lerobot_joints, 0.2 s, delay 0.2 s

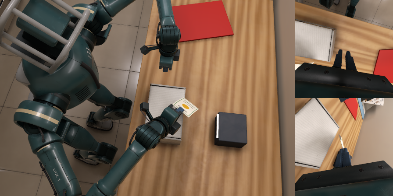R joints 88 47 -72 111 -85 51 -89, 489 -35 180, 35 75 -56, 25 51 83, 0. L joints 118 42 -97 112 -67 93 -103, 392 153 140, 0 0 -100, -14 99 0, 12. Torso joints 287. Base. Camera 478 -412 1098, -11 39 -91, 96 28 0
{"right_j1.pos": 88.4, "right_j2.pos": 46.8, "right_j3.pos": -71.7, "right_j4.pos": 111.2, "right_j5.pos": -85.2, "right_j6.pos": 50.7, "right_j7.pos": -88.9, "right_grip.pos": 0, "left_j1.pos": 117.9, "left_j2.pos": 42.5, "left_j3.pos": -97.4, "left_j4.pos": 111.6, "left_j5.pos": -66.8, "left_j6.pos": 93.5, "left_j7.pos": -103.4, "left_grip.pos": 11, "t1.pos": 286.7, "forward.pos": 0.0, "left.pos": 0.0, "turn_left.pos": 0.0}

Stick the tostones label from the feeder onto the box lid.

{"right_j1.pos": 77.0, "right_j2.pos": 45.3, "right_j3.pos": -61.8, "right_j4.pos": 102.3, "right_j5.pos": -56.6, "right_j6.pos": 62.6, "right_j7.pos": -132.4, "right_grip.pos": 0, "left_j1.pos": 117.9, "left_j2.pos": 42.5, "left_j3.pos": -97.5, "left_j4.pos": 111.6, "left_j5.pos": -66.9, "left_j6.pos": 93.5, "left_j7.pos": -103.4, "left_grip.pos": 11, "t1.pos": 286.7, "forward.pos": -0.1, "left.pos": -0.2, "turn_left.pos": 0.0}
